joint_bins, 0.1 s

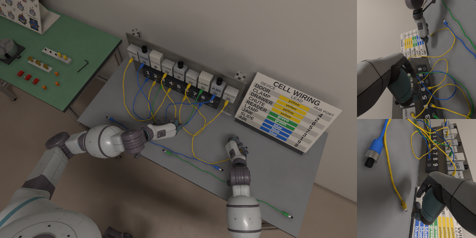R joints 49 48 -27 104 35 -37 -42, 825 -335 48, 71 -33 -62, 47 88 7, 6, tips 24 39 133, 26 77 136, 8 55 92. L joints 69 32 -48 129 16 -78 -17, 706 32 219, 73 29 -62, -42 91 -6, 10, tips 24 -37 133, 26 -80 135, 9 -54 92. Torso joints 442. Base. Camera 300 -236 1279, 37 20 -91, 46 -89 0

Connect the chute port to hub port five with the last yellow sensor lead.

127 131 129 128 130 130 128 13 128 128 128 128 128 128 128 128 128 128 128 128 128 128 128 128 22 128 128 128 128 128 128 128 128 128 128 128 128 128
